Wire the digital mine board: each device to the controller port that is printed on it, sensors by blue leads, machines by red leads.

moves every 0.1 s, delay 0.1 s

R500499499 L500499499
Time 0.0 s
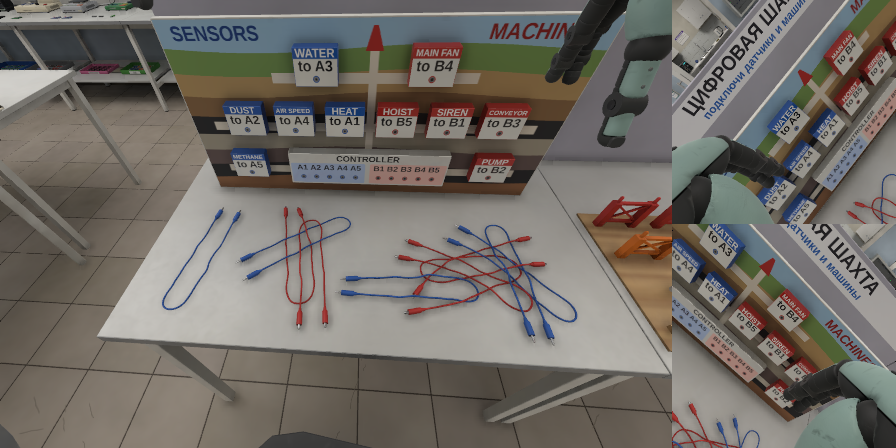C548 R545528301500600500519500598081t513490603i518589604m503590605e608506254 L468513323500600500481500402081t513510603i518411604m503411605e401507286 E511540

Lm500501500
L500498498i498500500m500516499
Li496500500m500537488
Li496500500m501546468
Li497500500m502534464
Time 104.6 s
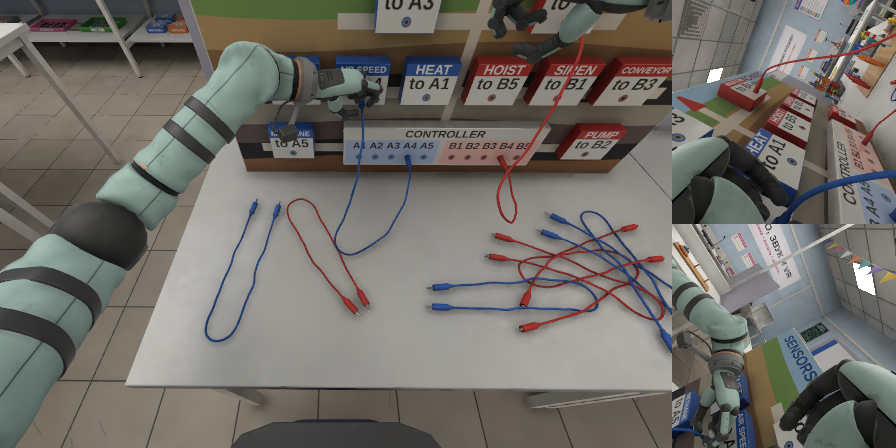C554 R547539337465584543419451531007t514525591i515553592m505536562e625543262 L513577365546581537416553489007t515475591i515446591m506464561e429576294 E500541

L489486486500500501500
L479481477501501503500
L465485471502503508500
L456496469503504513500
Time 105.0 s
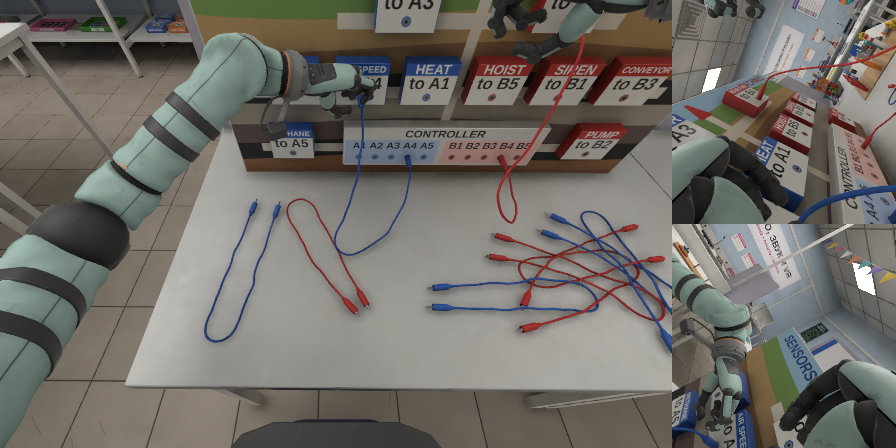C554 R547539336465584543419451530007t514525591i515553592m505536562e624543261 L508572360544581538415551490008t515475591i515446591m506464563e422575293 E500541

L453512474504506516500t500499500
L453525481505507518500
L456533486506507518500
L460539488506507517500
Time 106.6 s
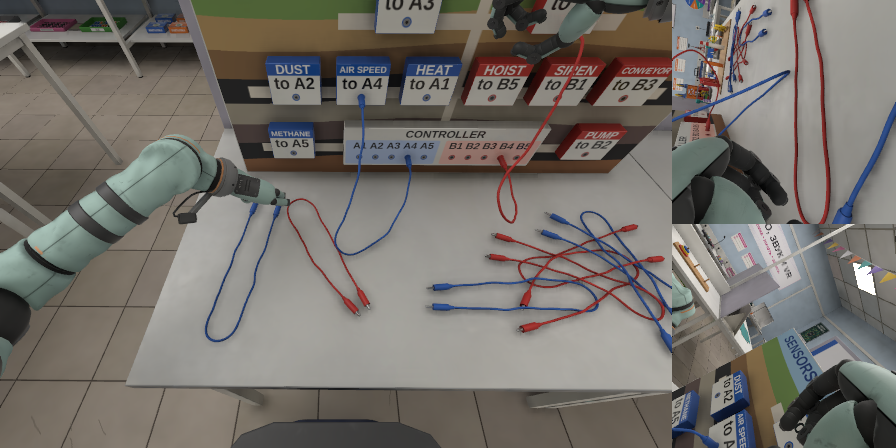C554 R547539337465584543419451530007t514525591i515553592m505536562e625543262 L467618345508586550401500515007t515474591i515446591m506464563e396587273 E500541

L500520500
L500516499
L500512499t500499500i500502501
L500506499t499496500i500504501
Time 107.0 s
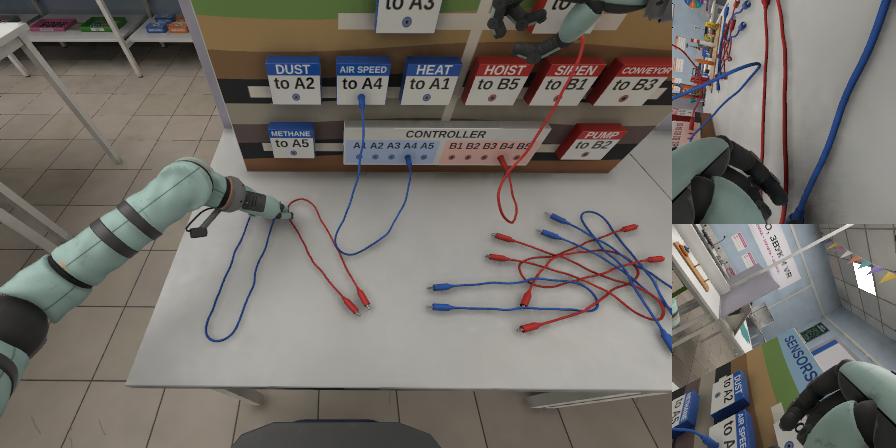C554 R547539337465584543419451531007t514525591i515553592m505536562e625543262 L467628345508586550401500515007t515474591i515446591m506464563e398592271 E500541

Lt500497500i500505500
R499499500
Lt501498500i501505500
hold
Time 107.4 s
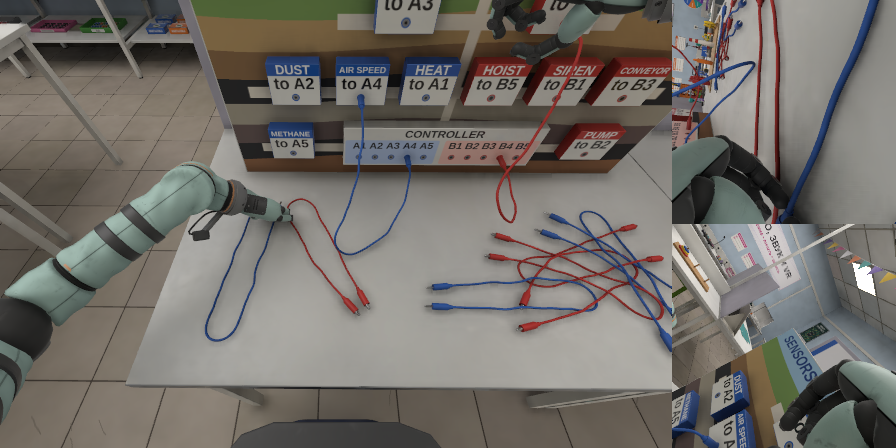C554 R547539337465584543419451530007t514525591i515553592m505536562e624543262 L467629346508586550401500514002t514471590i515450591m506464563e398593271 E500541

Lt500498500i500504500
Lt500497500i500504501
Lt501501500i500500501
Lt501497498i501503498m500500499
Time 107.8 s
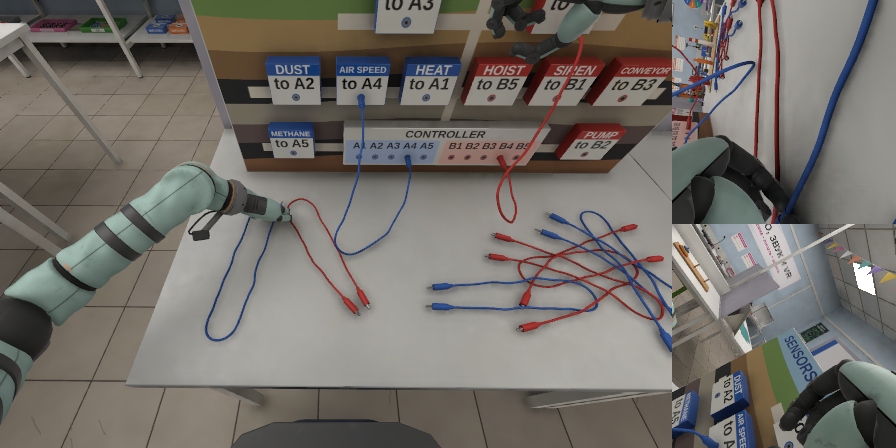C554 R547539337465584543419451530007t514525591i515553592m505536562e625543262 L467629346508586550401501514000t514470590i515453591m506464563e399593271 E500541

Lt502493496i502507496m500500497
Lt502490494i502509494
L498499498t501490495i501509495m500500497
L498487497m500500497
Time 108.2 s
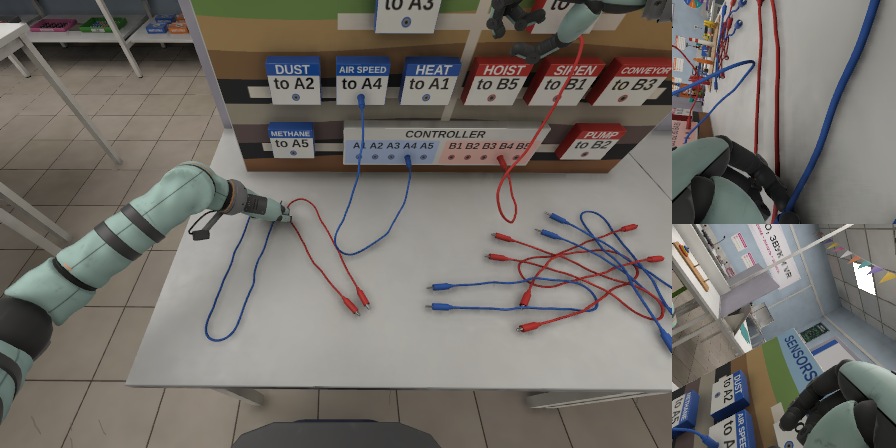C554 R547539337465584543419451531007t514525591i515553592m505536562e624543262 L467629346508586550401501514000t515468589i517454590m506464560e399593271 E500541

L499471496
L500454490t501495498i498505498m500500497
L500445483t501497499i498503499
L500450478t501496499i498504499m500500497
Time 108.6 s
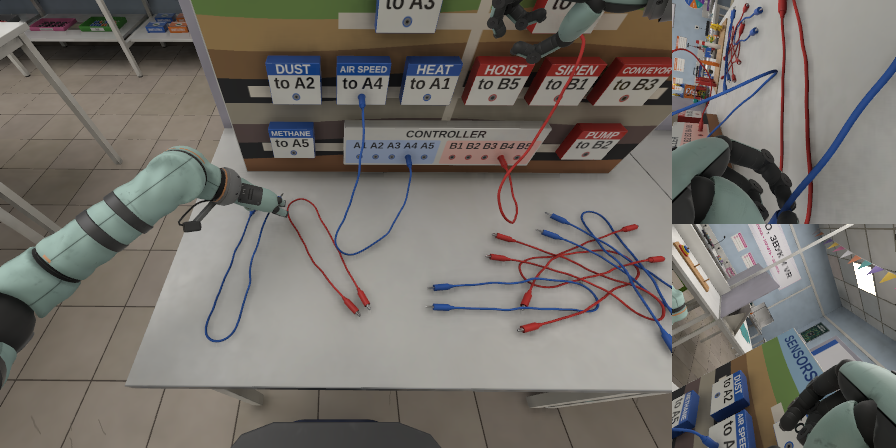C554 R547539337465584543419451531007t514525591i515553592m505536562e625543262 L467618343507586550401500514000t514468589i518455590m506464557e395587271 E500541

L499460477t501494497i500506497
L499477485t502492496i501508496m500500498
L500492494499501500500t502491495i502509495m500499498
Lt502492496i502507496
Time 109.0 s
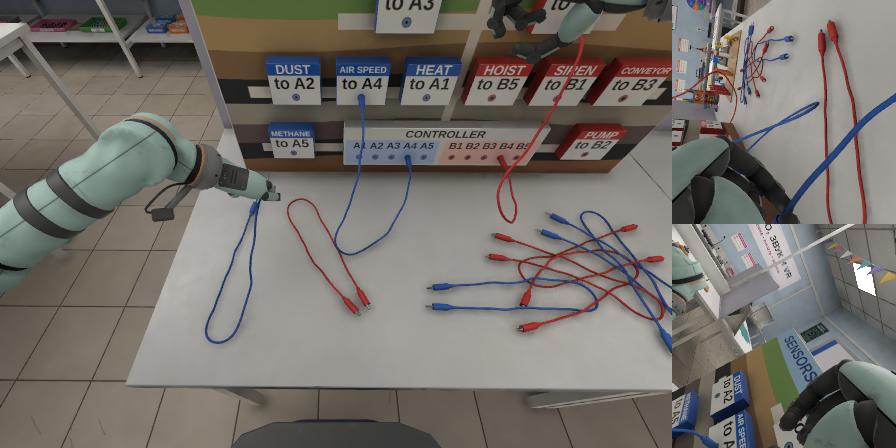C554 R547539337465584543419451530007t514525591i515553592m505536562e625543262 L467601335507586550401500514000t514468590i516455591m506464554e389578272 E500541

Lt501495498i501504498
hold
hold
hold
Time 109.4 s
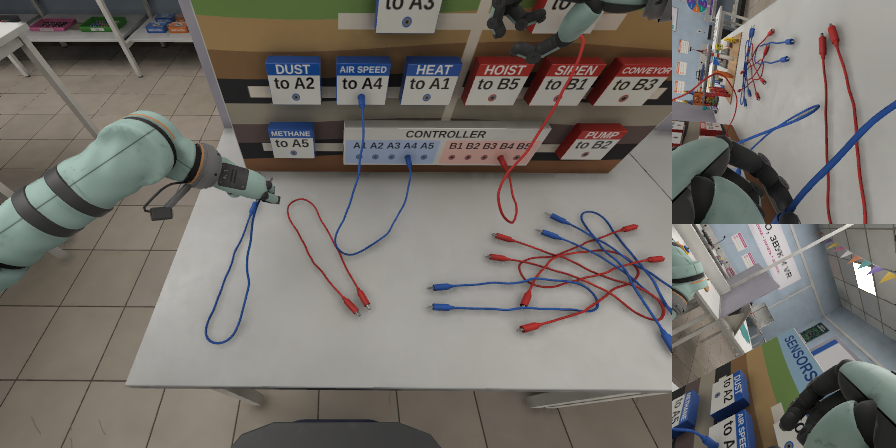C554 R547539337465584543419451531007t514525591i515553592m505536562e625543262 L467601335508587549401500515000t514468590i517455591m506463553e389578271 E500541

hold
R508506489503498502500
R518514479507496505500
R525519472509494507500
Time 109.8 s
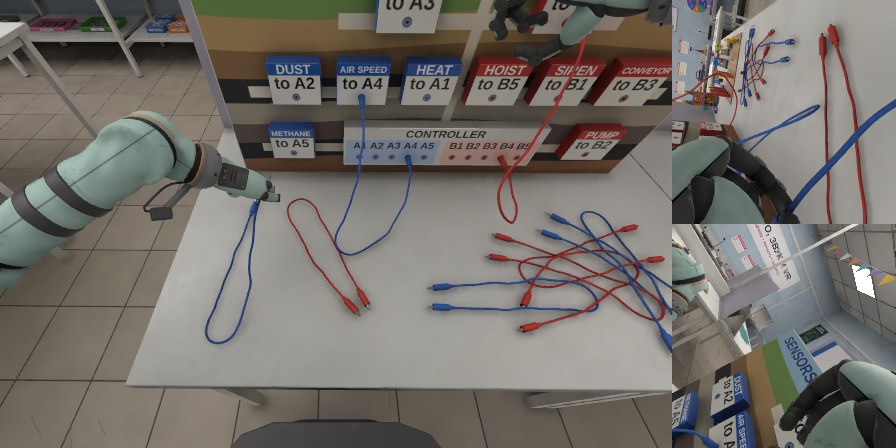C554 R550541334463581545419448527007t514525591i515553592m505536562e629546254 L467601335508587549401500515000t514468590i516455591m506463553e389578271 E500541

R527522469509494508500
R528525467509494509500
R530527465509493510500
R532527465508493511500
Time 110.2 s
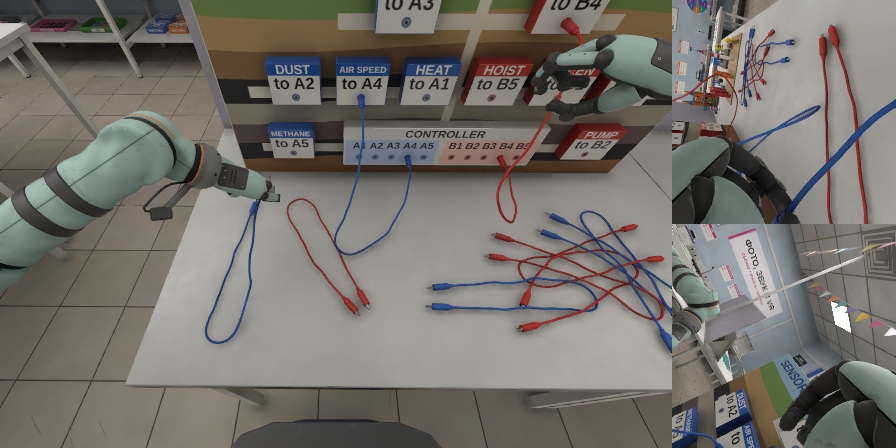C554 R561551321448568552425435512007t514525591i515553592m505536562e634563235 L467601335508587549401500515000t514468590i516455591m506463553e389578272 E500541

R533527464508494511500
R528523468507495510500 L499498499
R521517475504496508500
R512510485502497505500
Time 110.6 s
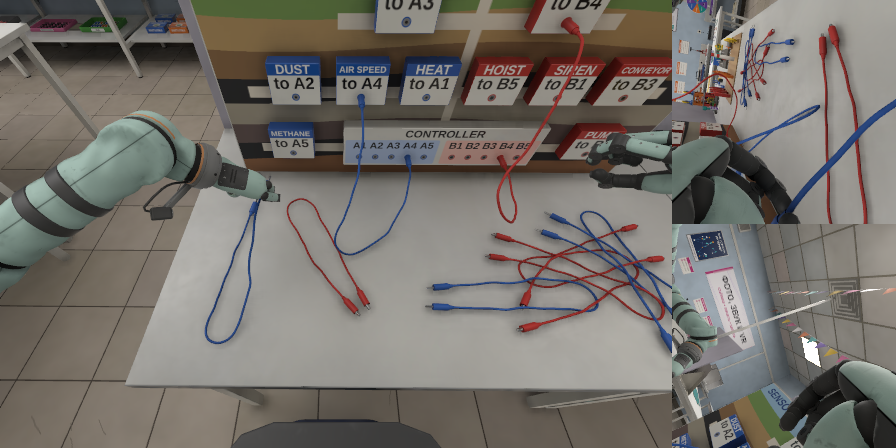C554 R573561308436554554435424499007t514525591i515553592m505536562e630581221 L467601335508587549401500515000t514468590i516455591m506463553e389578272 E500541

hold
R500500498
hold
hold
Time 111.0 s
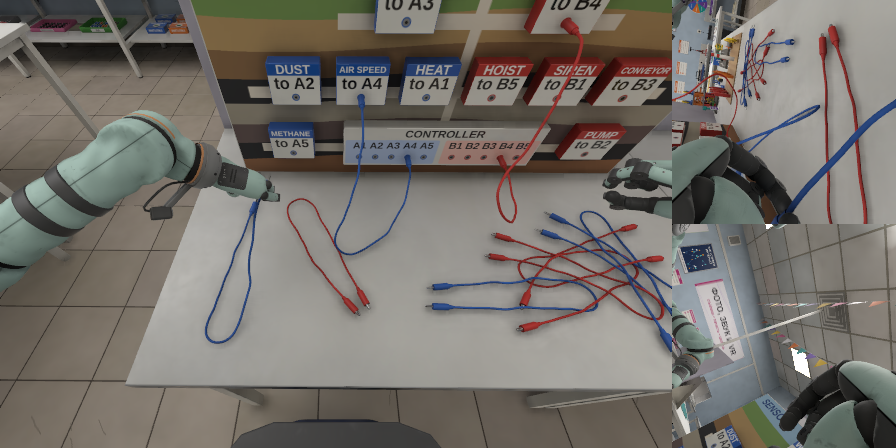C554 R576564305432550553439421496007t514525591i515553592m505536562e629586217 L467601335508587549401500515000t514468590i516455591m506463553e389578272 E500541

hold
hold
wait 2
B502499500
B510492500
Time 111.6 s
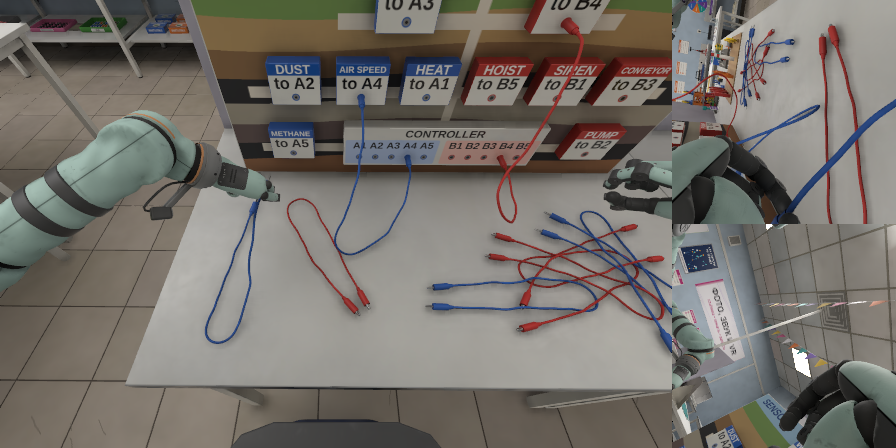C554 R576564305432550553439421496007t514525591i515553592m505536562e629586218 L467601335508587549401500515000t514468590i516455591m506463553e389578272 E500541

B521483500
R504502503 B528478500
B528479500
B519486500
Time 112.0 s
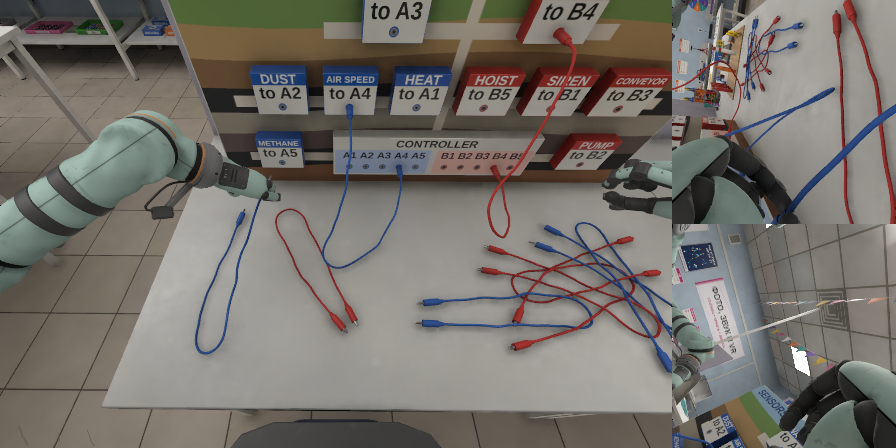C554 R577564305432551553439421496007t514525591i515553592m505536562e627586216 L467601336508587549401500515000t514468590i516455591m506463553e388578271 E500541

hold
hold
hold
hold
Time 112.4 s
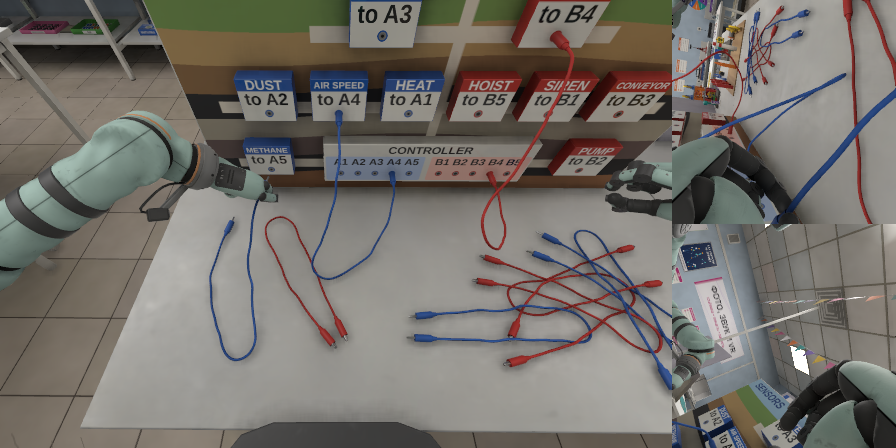C554 R576563304432550553438421496007t514525591i515553592m505536562e629586217 L467601335508586550401500515000t514468590i516455591m506463553e388578271 E500541

hold
hold
hold
hold
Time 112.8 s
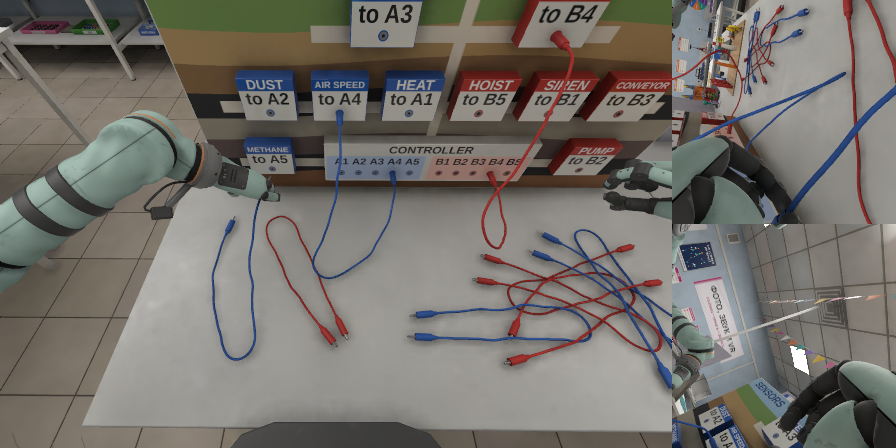C554 R576564304432550553439421496007t514525591i515553592m505536562e628585217 L467601335507587549401500515000t514468590i516455591m506463553e388578271 E500541

hold
hold
hold
R500496502500500499500 L502482499
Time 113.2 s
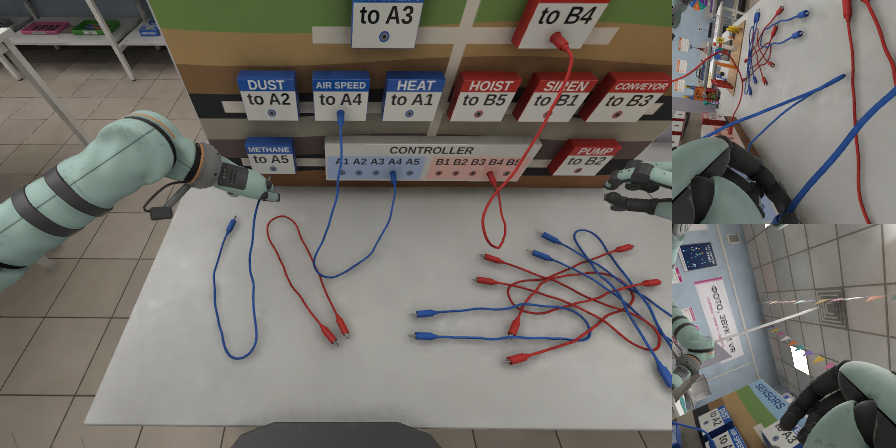C554 R576564305432550553439421496007t514525591i515553592m505536562e629586218 L467601335508587549401500515000t514468590i516455591m506463553e389578272 E500541

R500492503499501497500 L505464498499499498500
R499489504499502496500 L516459496497497495500
R499488505499502495500 L529463493496496492500
R500486508498503494500 L541478491494495488500
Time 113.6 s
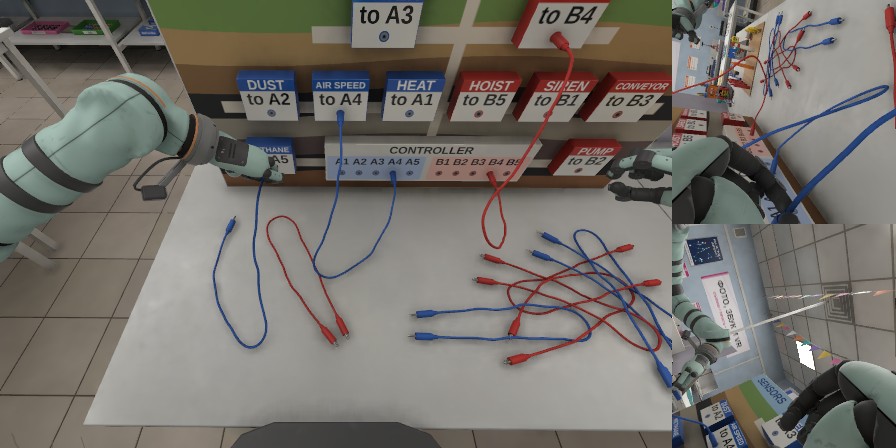C554 R576561307435554554435424498007t514525591i515553592m505536562e630582219 L473587334510588547401505512000t514468590i516455591m506463553e390572276 E500541

R500484510497503493500 L549495491493494485500
R499483509496503493500 L551507492494493485500t501494497i500506497
R499484509497503494500 L549515493495494485500t502493497i501507497
R499485508498503494500 L548520496495495485500t502492496i502508496e534541501
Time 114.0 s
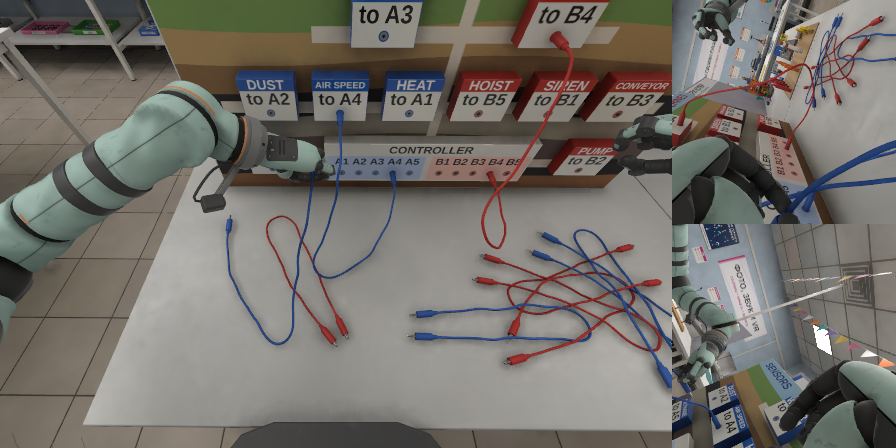C554 R577555311444563553427431505007t514525591i515553592m505536562e634571223 L495587331525588540404527501000t514468590i516455591m506463553e399576282 E500541

R499486506497503495500 L546525500496495485500t502490495i502509495e537543497
R499488505497503496500 L542529508497495486500t502489494i500510494e537539493
R499489505498502496500 L537532516498496488500t502488494
R499490505498502496500 L527533523499497491500
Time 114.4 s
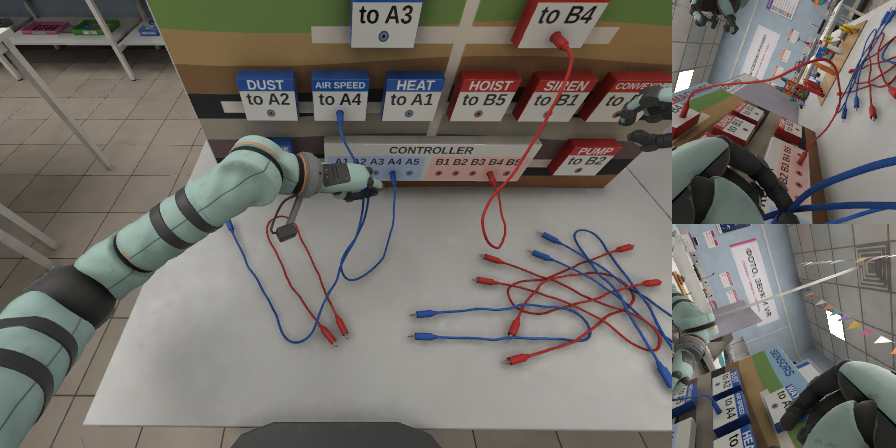C554 R577550315452570552422438511007t514525591i515553592m505536562e635559227 L517600334542583536413548491000t514468590i517456591m506463553e419595281 E500541

R499492504498502497500 L517532529500497494500
R499492503499501498500 L508524527500498497500
R499493502499501498500 L503516521
L500508511501500499500
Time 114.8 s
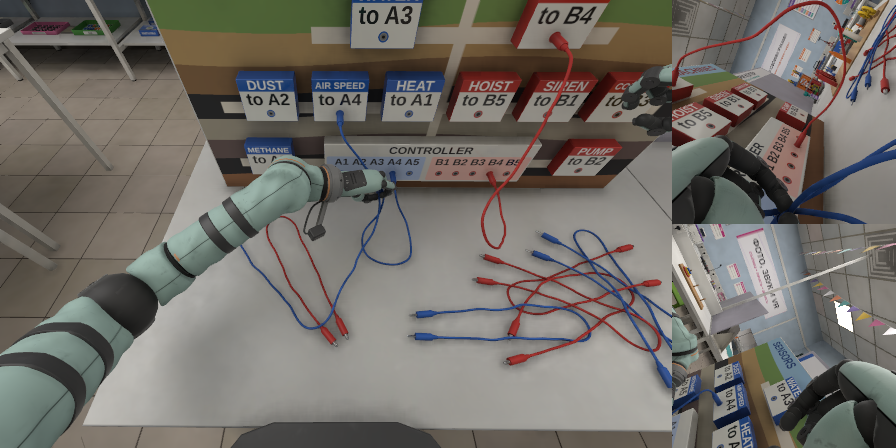C554 R577547317456574551420442515007t514525591i515553592m505536562e635554228 L523611346546581536415552489000t514468590i517455591m506463553e428598282 E500541

hold
R499498498 Lt502492496i501508496
L499499500t501495498i500505498m500499500
hold
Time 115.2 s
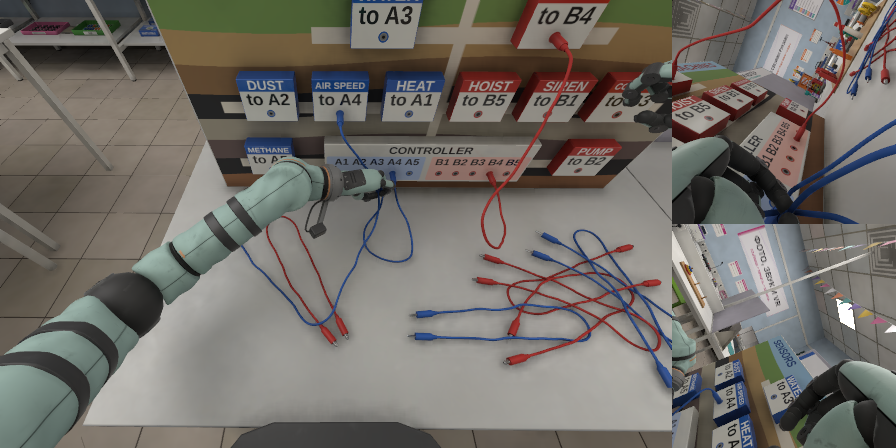C554 R577547317456574551420442515007t514525591i515553592m505536562e635553229 L523612347546581536416553490000t513468590i516455592m506462553e428598282 E500541

L499499499i501505497
Lt502494497
hold
hold
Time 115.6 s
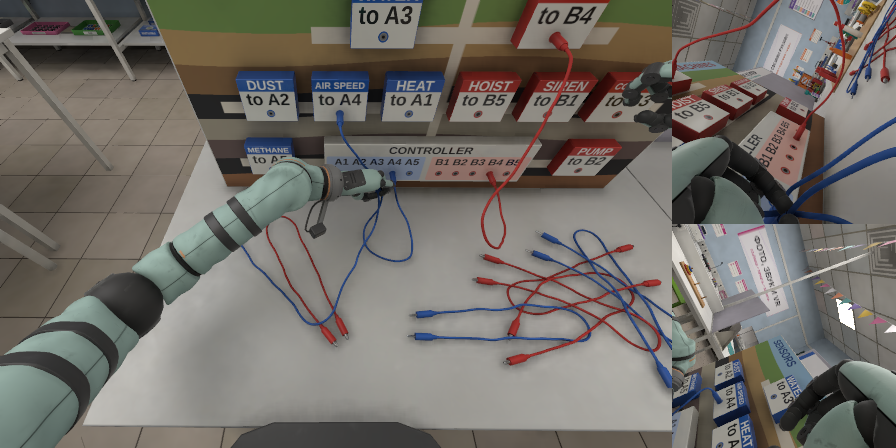C554 R577547317456574551420442515007t514525591i515553592m505536562e635553228 L522612347546581537416553489000t513469591i516455592m506462552e428598282 E500541

hold
L498498503
L497498506
L497499505
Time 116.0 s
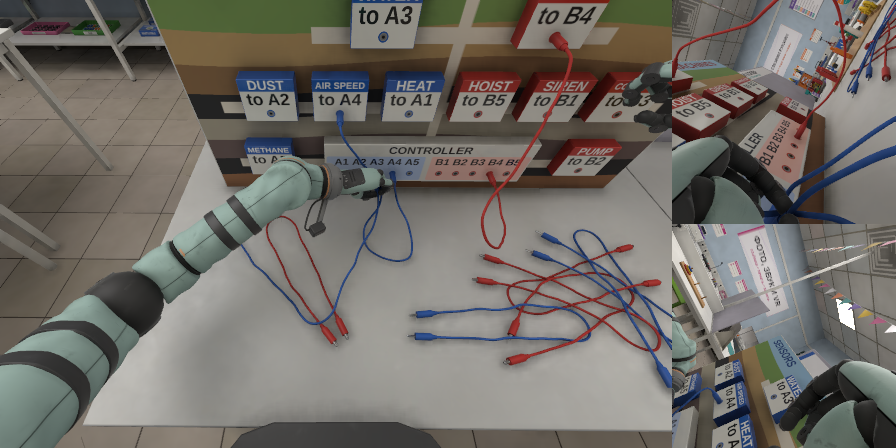C554 R577547317456574551420442515007t514525591i515553592m505536562e635553229 L522612348546581536416553489000t513469591i516455592m506462553e428598282 E500541

L499498503
L500498503
L500498503
L500497504
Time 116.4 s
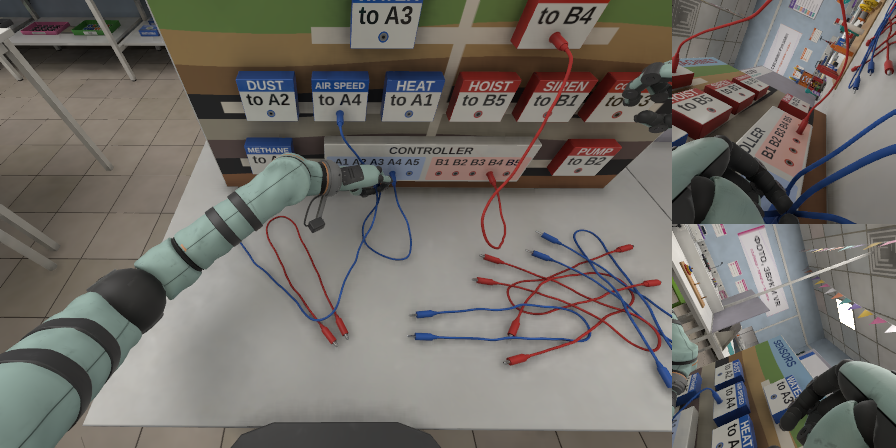C554 R577547317456574551420442515007t514525591i515553592m505536562e635553228 L522612350546581536416553489000t513469591i516455592m506462553e429597283 E500541

L501497505
L500498506t502493497i501506497
L499498507t501492496i501507496
L499499508t501491496i502508495
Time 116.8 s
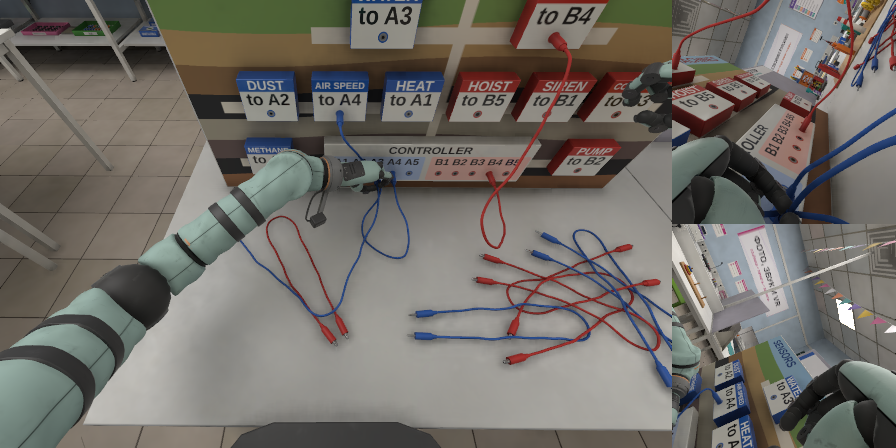C554 R577547317456574551420442515007t514525591i515553592m505536562e635553229 L522612353546581536416553490000t515469590i516455592m506462552e431596285 E500541

L499499509t501490495i502509494
L498499508500499500500t501489494i502510494
Lt501488494i502511494
hold
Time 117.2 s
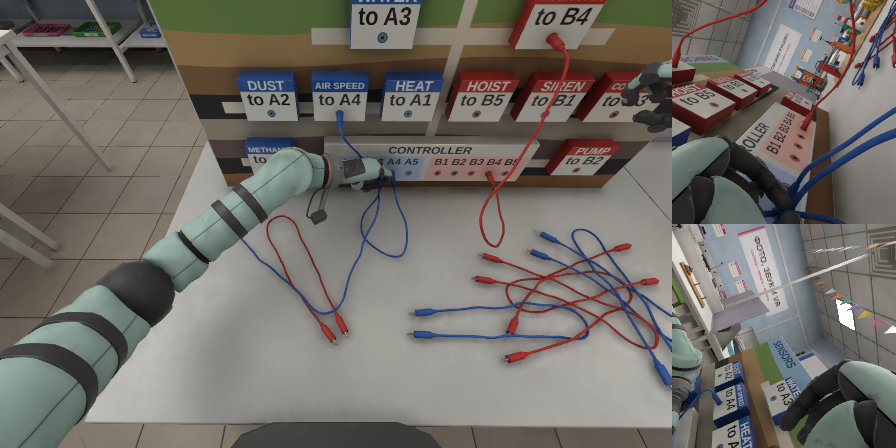C553 R577547318456574551420442515007t514525591i515553592m505536562e635553230 L523612354546581537416553490000t516468590i516456591m506462553e432595286 E500541

hold
L496500508
L495501510
hold
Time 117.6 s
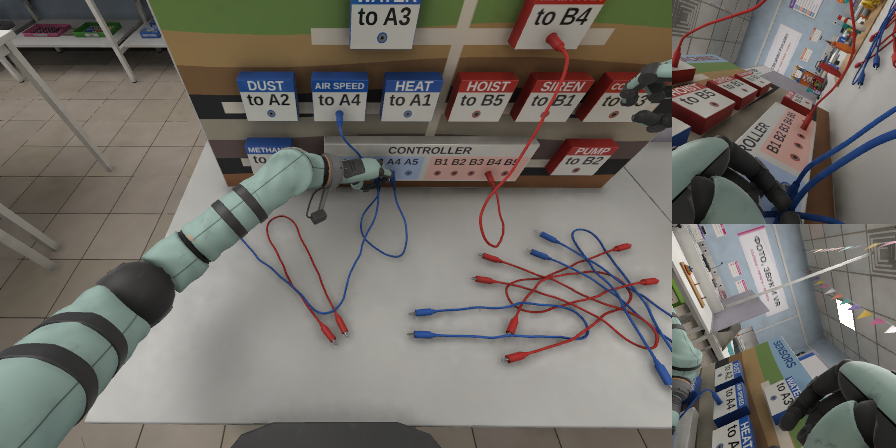C553 R577547318456574551420442515007t514525591i515553592m505536562e635553230 L522612355546581537416553490000t515469590i516456591m506462553e432595286 E500541

L496500507
hold
L498500506
R498499502 L498499501
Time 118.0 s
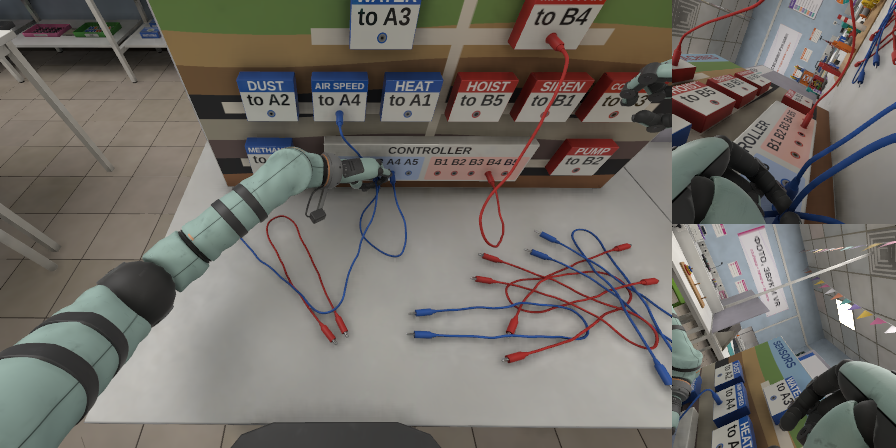C553 R577547318456574551420442515007t514525591i515553592m505536562e635553230 L522612355546581537416553490000t515469590i516456591m506462552e433595286 E500541

L499498496
L500498496
L500498496
Lt501489495i502510494
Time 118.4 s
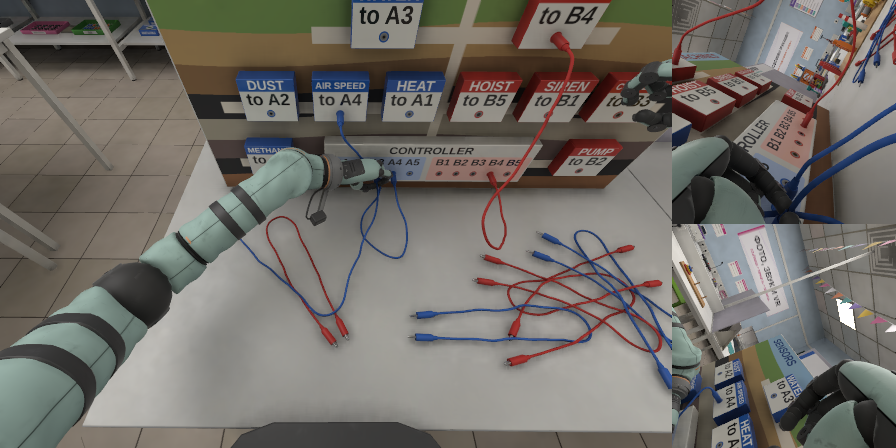C554 R577547317456574551420442515007t514525591i515553592m505536562e635553228 L522612353546581537416553489000t515468590i516456592m506462552e432595284 E500541

Lt502490495i502509494
Lt502490495
Lt502493496i501505496m500501502
Lt501501499i500497499m500501505
Lt501506500i499492500m500501508
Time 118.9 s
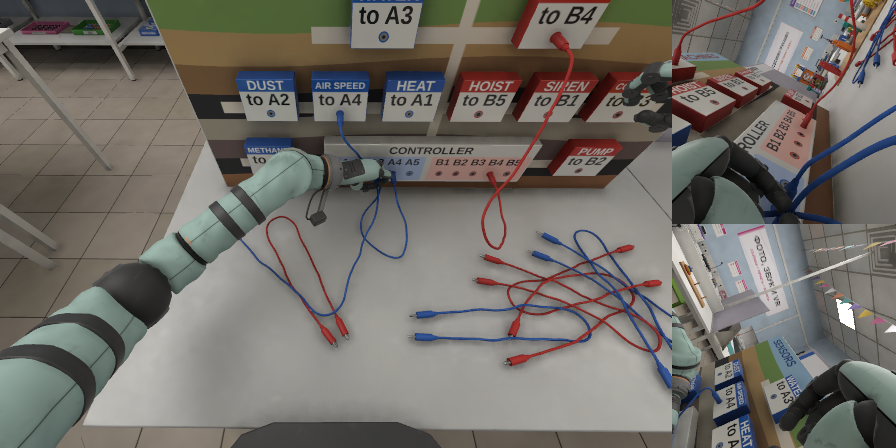C554 R577547317456574551420442515007t514525591i515553592m505536562e635553228 L522612353546581537416553489000t514468590i516455592m506462553e431596284 E500541

Lt501506500i499492500m500501505
Lt501505500m499500505
Lm499500504
Lt500501500
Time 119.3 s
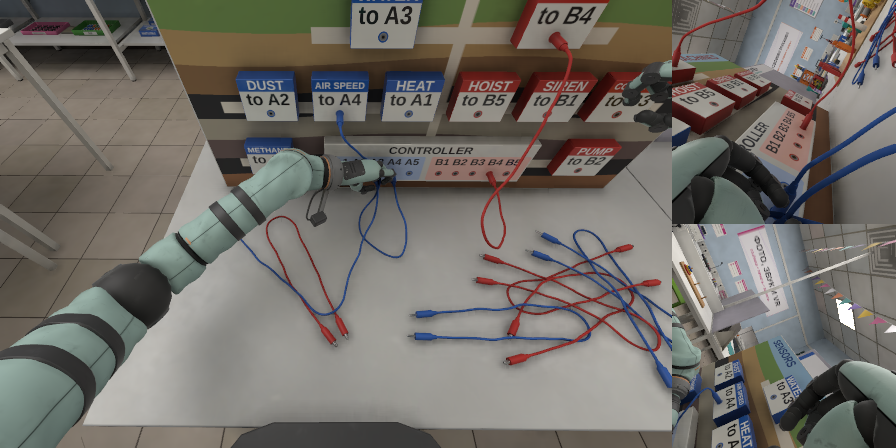C554 R577547317456574551420442515007t514525591i515553592m505536562e635553229 L522612353546581537416553489006t515474590i515447592m505464560e431596284 E500541

R499499498 L497496498m500500503
R499500497 L490487489
R499502496501499501500 L482477478501500499500m500499500
R498503494502499502500 L472471471502500498500m500500499
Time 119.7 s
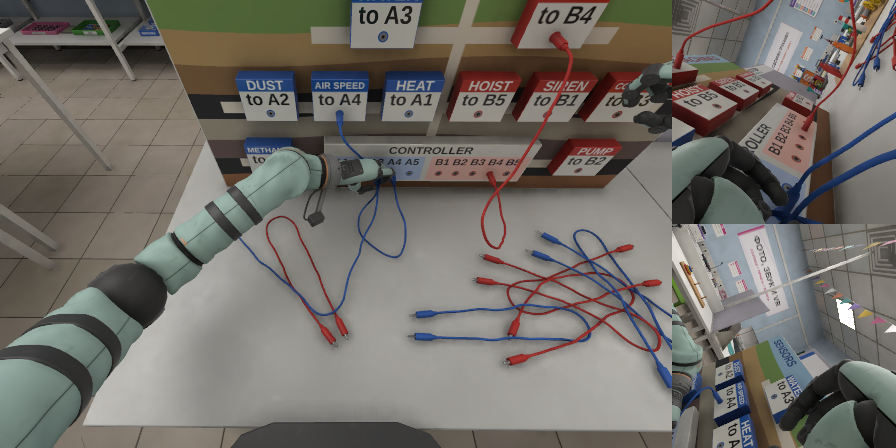C554 R577548317456573551420441515007t514525591i515553592m505536562e635555228 L519608350546581537416553489008t515475590i515446592m505464564e424595283 E500541

R498504494502499502500 L464468467502500498500
R499505494502498503500 L459469465502501497500m500500499
R499506493502498504500 L457471466503501496500
R498508492503498504500 L455472468503501496500
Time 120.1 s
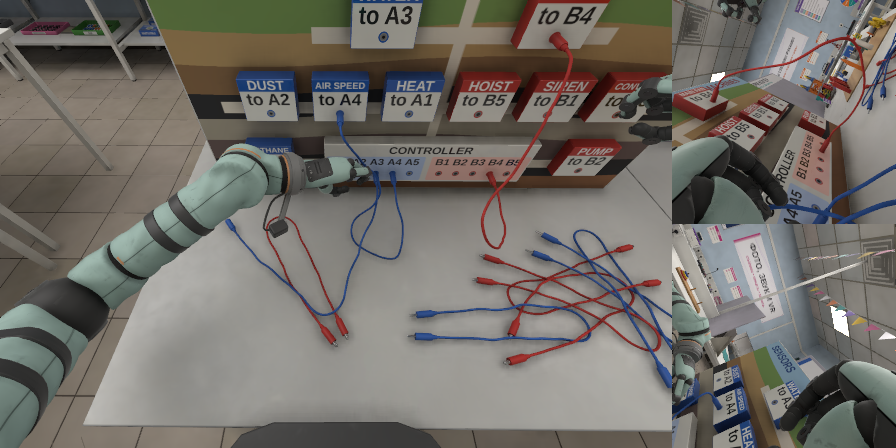C554 R577550315451570552423437511007t514525591i515553592m505536562e635561226 L504595336549577540418557491008t515475590i515446592m505463563e404594274 E500541

R498509491503498504500 L453473470503501495500
R499510491503498505500 L451475471503500495500e459493464
R499510490503497505500 L450477472503500495500
R499510491503497505500 L449478474504500494500
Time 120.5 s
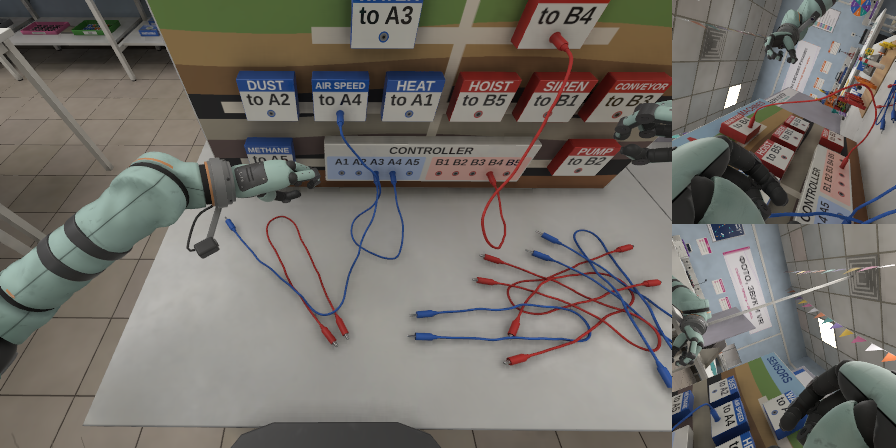C554 R577555311444563554427431506007t514525591i515553592m505536562e634571223 L483584323554572544422562494008t515475590i515446592m505463563e385590258 E500541

R499510491502498505500 L448478476504500494500
R499509491502498505500 L447479477504500494500
R499508492502498504500 L446480479504500494500e490509453
R499507494502498503500 L445481481504500494500
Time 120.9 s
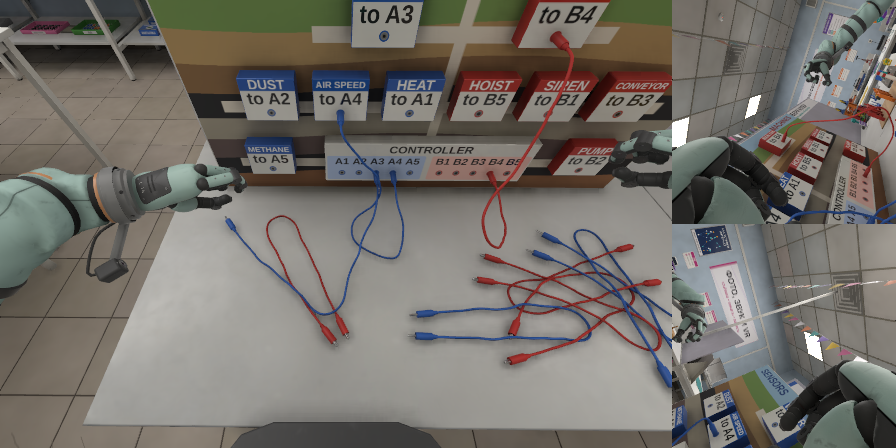C554 R576559308438556554433426500007t514525591i515553592m505536562e632579220 L460575313559564549428569498008t515475590i515446592m505463563e376589237 E500541

R499507494501498503500 L443482483504500493500
R499506495501499503500 L442483486503499493500
R499504496501499503500 L444485488503499494500e505511478
R500503496 L452488490503499494500e508513489
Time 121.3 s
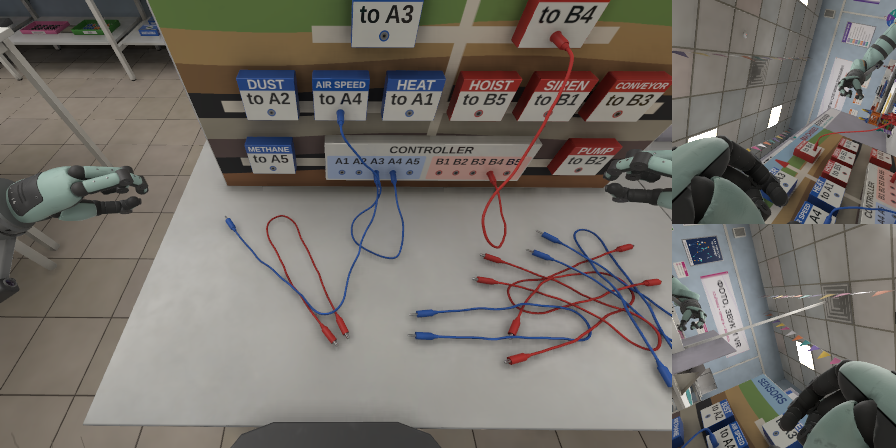C554 R576562306434553554436423498007t514525591i515553592m505536562e630583219 L439568306564556552434575500008t515475590i515446592m505463563e376593224 E500541

R500503496500499502500 L462491494503499495500e508512496
L478494497e505507501
hold
hold
